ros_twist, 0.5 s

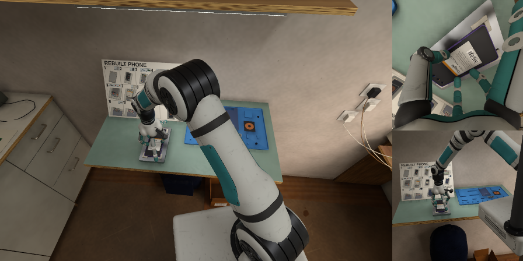R 576 283 40, 0 0 -100, 26 97 0, 57, tips 0 -38 148, 113 -37 129, 21 29 147, -22 29 147, -112 -36 131. Base. Camera 15 175 816, 60 -11 -79, -17 -99 0

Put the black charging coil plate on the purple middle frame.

twist: {linear: {x: 0.000, y: -0.001, z: 0.021}, angular: {x: 0.00, y: 0.00, z: 0.00}}
gripper: {position: 0.060}
thumb: {thumb_x: 0.000, thumb_y: 0.014, thumb_z: -0.005}
index: {index_x: 0.000, index_y: 0.000, index_z: 0.000}
middle: {middle_x: -0.009, middle_y: -0.017, middle_z: -0.005}
ring: {ring_x: 0.011, ring_y: -0.012, ring_z: -0.005}
little: {little_x: 0.000, little_y: 0.000, little_z: 0.000}
cmd_vel: {linear: {x: 0.000, y: 0.000}, angular: {z: 0.000}}
